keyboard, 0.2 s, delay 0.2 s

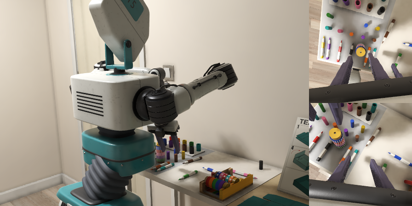R 51 515 1479, 22 88 43, 90 0 -44, 58. L 5 446 1592, 0 100 0, 90 0 -43, 48. Base. Camera 618, -1 20 98, 100 4 0

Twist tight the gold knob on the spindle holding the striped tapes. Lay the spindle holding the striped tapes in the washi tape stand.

R> a14 w15 i4 q7 l2
